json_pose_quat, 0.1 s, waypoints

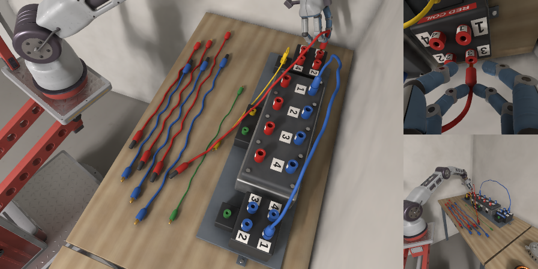R 885 -608 161, 4 -50 -87, 100 9 -1, 33, tips 18 -25 147, 18 24 147, -18 10 144, -18 -10 144. Base. Camera 30 -827 852, 41 34 -85, 64 -77 1
{"arm": {"position": [0.885, -0.608, 0.161], "rotation": [0.186, 0.650, 0.715, -0.177], "gripper": 0.033, "thumb": [0.018, -0.025, 0.147], "index": [0.018, 0.024, 0.147], "middle": [-0.018, 0.010, 0.144], "ring": [-0.018, -0.010, 0.144]}, "base": [0.000, 0.000, 0.000]}

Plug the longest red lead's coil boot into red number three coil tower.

{"arm": {"position": [0.886, -0.608, 0.134], "rotation": [0.186, 0.648, 0.716, -0.181], "index": [0.018, 0.025, 0.147], "middle": [-0.018, -0.009, 0.134], "ring": [-0.018, 0.009, 0.134]}}
